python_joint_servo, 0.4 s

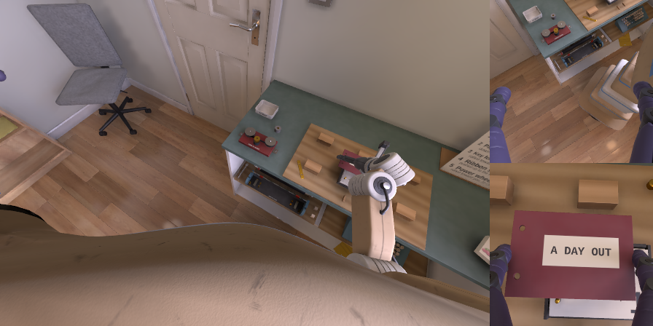R joints 3 -4 2 104 43 -69 65, 432 -371 87, 51 -21 -83, -39 -92 0, 126, tips 0 -70 147, 0 72 147. L joints 77 122 -12 140 -62 67 -164, 175 328 524, 40 -51 -76, -80 -60 -2, 126, tips 0 75 146, 0 -74 147. Torso joints 599. Base. Head 8 62. Camera 77 11 669, 46 7 -89, 15 -99 0
right.servo_j([0.058, -0.067, 0.042, 1.807, 0.744, -1.197, 1.130])
right.gripper.move(0.126)
right.move_thumb(0.000, -0.070, 0.147)
right.move_index(0.000, 0.072, 0.147)
left.servo_j([1.348, 2.131, -0.209, 2.450, -1.080, 1.173, -2.864])
left.gripper.move(0.126)
left.move_thumb(0.000, 0.075, 0.146)
left.move_index(0.000, -0.074, 0.147)
torso.move(0.599)
base.move(0.000, 0.000, 0.000)
head.move(0.147, 1.085)

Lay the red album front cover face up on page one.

right.servo_j([-0.025, -0.138, 0.195, 1.858, 0.569, -1.156, 1.140])
right.gripper.move(0.111)
right.move_thumb(0.000, -0.059, 0.150)
right.move_index(0.000, 0.054, 0.152)
left.servo_j([1.347, 2.130, -0.209, 2.450, -1.081, 1.171, -2.864])
